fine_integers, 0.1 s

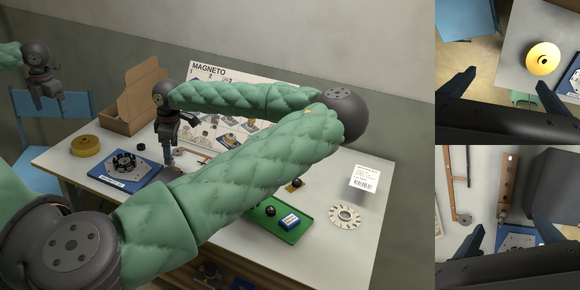R 643 -23 106, 0 0 -100, -94 -34 0, 88. L 602 436 151, 0 0 -100, 0 -100 0, 110. Base. Camera -133 -546 818, 73 34 -59, 43 -90 2
64269,-2312,10639,25693,-18076,-17,8785,60241,43563,15059,-31411,-16,31,11000,0,0,0

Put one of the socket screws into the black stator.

64849,-4381,9175,23029,-21345,-23,8785,60253,43568,15064,-31401,-16,20,11000,4,4,0
